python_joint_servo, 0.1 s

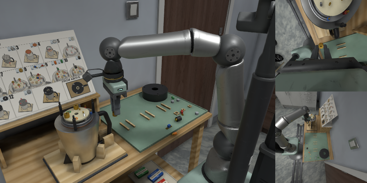R joints -57 6 -7 90 1 85 -28, 318 333 212, -1 -1 -100, 98 -21 -1, 17. Torso joints 309. Base. Camera -248 683 620, 70 -56 -45, -62 -78 0
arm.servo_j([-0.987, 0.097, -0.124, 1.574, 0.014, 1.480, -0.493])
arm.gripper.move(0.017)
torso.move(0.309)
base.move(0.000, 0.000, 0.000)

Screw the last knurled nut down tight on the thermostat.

arm.servo_j([-0.974, 0.210, -0.086, 1.355, 0.025, 1.580, -0.757])
arm.gripper.move(0.000)
